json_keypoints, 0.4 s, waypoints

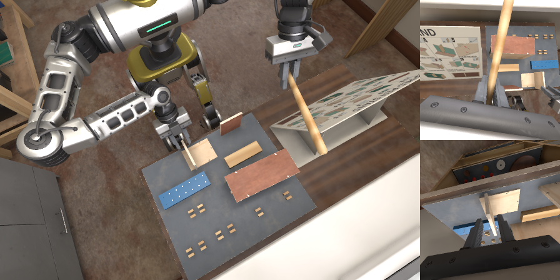R 352 -91 103, 44 0 -90, -1 100 0, 31. L 424 225 315, 41 -10 -91, -25 -97 -1, 12. Base. Camera 638 -88 806, -33 11 -94, 47 88 -6
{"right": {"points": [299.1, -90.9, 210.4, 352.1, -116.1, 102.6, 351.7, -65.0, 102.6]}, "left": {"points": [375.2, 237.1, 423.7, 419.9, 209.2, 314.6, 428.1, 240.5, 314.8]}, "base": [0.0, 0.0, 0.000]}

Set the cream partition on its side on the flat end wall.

{"right": {"points": [295.3, -91.0, 218.3, 348.1, -116.3, 110.5, 347.8, -65.2, 110.5]}, "left": {"points": [375.0, 236.9, 424.4, 421.3, 215.0, 315.4, 426.3, 234.4, 315.5]}}
